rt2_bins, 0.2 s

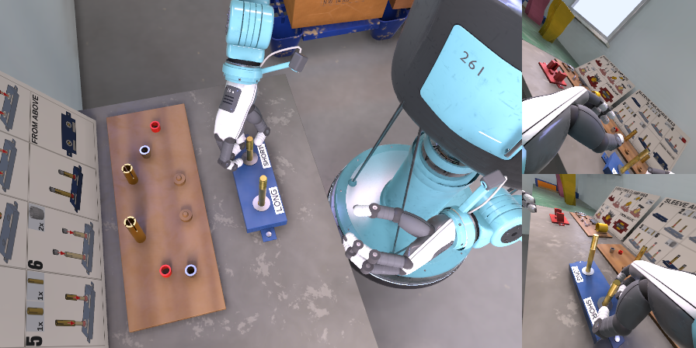R 463 -217 35, -5 37 -93, 99 16 1, 23, tips 16 20 107, 16 73 108, 6 43 74. L 459 9 123, 43 -90 0, -90 -43 0, 31, tips 15 -23 124, 21 -70 125, 4 -70 125. Base. Camera 722 67 720, -32 -32 -89, -74 68 3

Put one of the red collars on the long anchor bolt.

0 128 128 158 128 128 128 193 128 128 128 128 128 128 128 128 128 128 128 128 128 128 128 171 128 128 128 128 128 128 128 128 128 128 128 128
